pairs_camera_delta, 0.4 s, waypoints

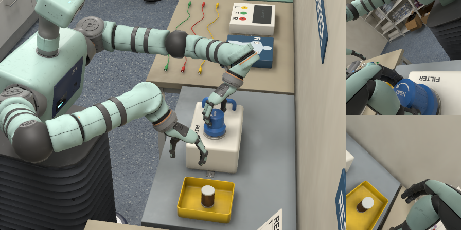R 38 109 1327, 2 80 60, 96 15 -23, 64, tips 12 1 105, 18 78 106, 3 78 105. L 129 7 1544, 1 80 60, 75 -40 53, 47, tips 13 -10 105, 18 -70 105, 3 -70 106. Base. Camera 1091, -2 -80 -60

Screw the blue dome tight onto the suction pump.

R: position x=-1 y=-1 z=+0 grip=+1 thumb thumb_x=+0 thumb_y=+0 thumb_z=+0 index index_x=+0 index_y=+0 index_z=+0 middle middle_x=+0 middle_y=+0 middle_z=+0 | L: position x=-1 y=-2 z=-1 rotation rx=+0.5 ry=+7.6 rz=+4.9 grip=+7 thumb thumb_x=+1 thumb_y=+4 thumb_z=+0 index index_x=+0 index_y=-4 index_z=+0 middle middle_x=+0 middle_y=-4 middle_z=+0 | base forward=+0 left=+0 turn_left=+0.0
